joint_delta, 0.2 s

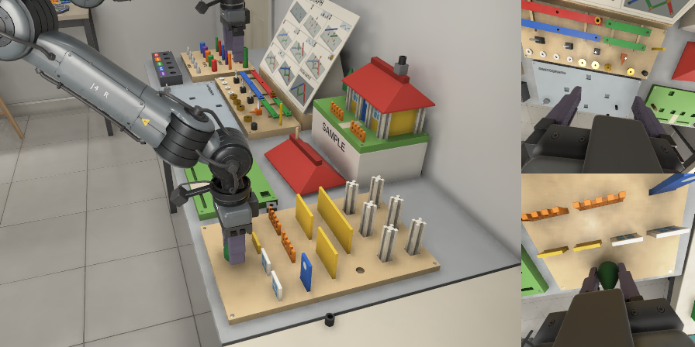R joints -37 -5 21 96 -16 -59 -5, 134 -334 30, 0 0 -100, 0 -100 0, 36. L joints -22 -1 5 117 6 -94 -11, 300 280 196, 0 0 -100, 0 -100 0, 94. Torso joints 686. Base. Camera 2 -941 611, 24 80 -55, 95 -30 -1

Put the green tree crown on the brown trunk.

R470500410553586476501490
